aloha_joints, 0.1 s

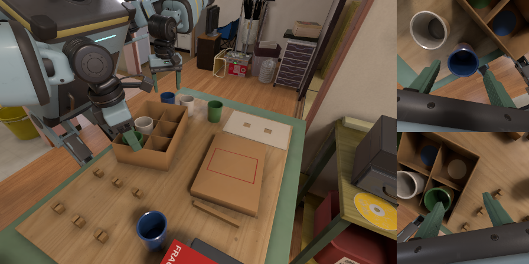R joints 144 52 -109 122 -80 71 14, 456 -193 138, 11 18 -98, 80 -60 -2, 66. L joints 143 33 -107 130 102 -75 48, 361 110 117, 0 0 -100, -71 -71 0, 74. Torso joints 361. Base. Camera 763 -464 477, -32 70 -64, 90 44 4
[2.504, 0.572, -1.866, 2.277, 1.788, -1.309, 0.839, 0.68, 2.508, 0.916, -1.895, 2.128, -1.395, 1.238, 0.243, 0.60, 0.361, 0.000, 0.000, 0.000]

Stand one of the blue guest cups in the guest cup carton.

[2.505, 0.573, -1.865, 2.277, 1.789, -1.310, 0.839, 0.68, 2.506, 0.902, -1.921, 1.955, -1.358, 1.295, 0.170, 0.65, 0.361, 0.000, 0.000, 0.000]
